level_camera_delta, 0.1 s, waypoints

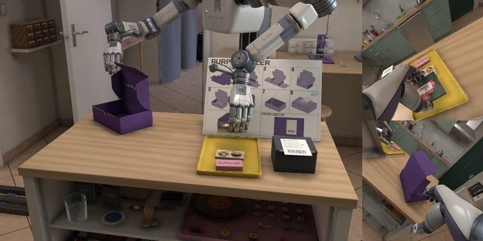R -285 375 1671, 7 98 -17, -1 -17 -99, 78, tips 15 0 124, 21 93 125, 4 93 125, -12 94 122, -28 95 107. L 169 459 1206, -11 99 1, 8 0 100, 65, tips 16 -6 125, 21 -86 125, 4 -86 125, -12 -86 122, -27 -82 109. Base. Camera 541, 0 34 94, 100 1 0

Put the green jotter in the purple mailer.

R495503501500499499501t500500500i499501500m500500500r500500500l500500500 L495500501500500499486t500484500i500509499m500504500r500502500l500500500 B563448557
